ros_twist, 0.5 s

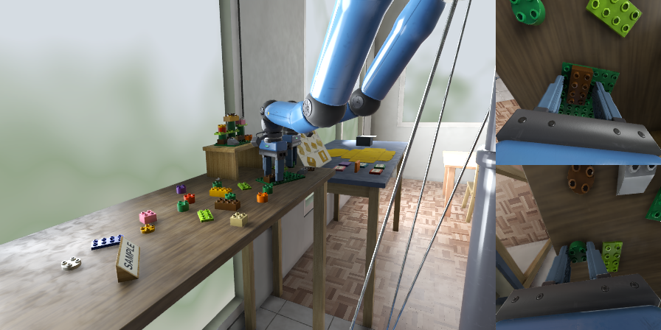R 581 -292 929, 0 0 -100, -12 99 0, 30. L 504 -50 936, 0 0 -100, 97 -24 0, 50. Base. Camera -88 787 1198, 63 -75 -21, -77 -64 -4

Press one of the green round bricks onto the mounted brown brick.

right_twist: {linear: {x: -0.011, y: 0.041, z: 0.069}, angular: {x: 0.00, y: 0.00, z: -0.06}}
right_gripper: {position: 0.000}
left_twist: {linear: {x: -0.013, y: 0.031, z: 0.068}, angular: {x: 0.00, y: 0.00, z: 0.05}}
left_gripper: {position: 0.050}
cmd_vel: {linear: {x: 0.000, y: 0.000}, angular: {z: 0.000}}
